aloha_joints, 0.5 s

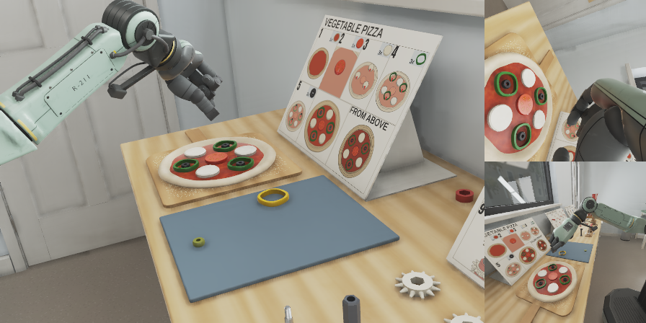R joints 3 8 107 18 -69 -71, 667 13 1008, 49 -32 -81, 56 83 1, 24, tips 22 27 129, 22 86 130, 8 52 90, -13 49 80. Torso joints 775. Base. Camera 103 -758 1299, 57 72 -39, 74 -66 -12
[0.059, 0.147, 1.869, 0.315, -1.203, -1.238, 0.20, 0.022, 0.027, 0.129, 0.022, 0.086, 0.130, 0.008, 0.052, 0.090, -0.013, 0.049, 0.080, 0.775, 0.000, 0.000, 0.000]

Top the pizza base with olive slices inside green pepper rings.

[0.060, 0.130, 1.919, 0.309, -1.240, -1.225, 0.21, 0.022, 0.026, 0.129, 0.022, 0.086, 0.130, 0.008, 0.053, 0.089, -0.013, 0.049, 0.080, 0.775, 0.000, 0.000, 0.000]
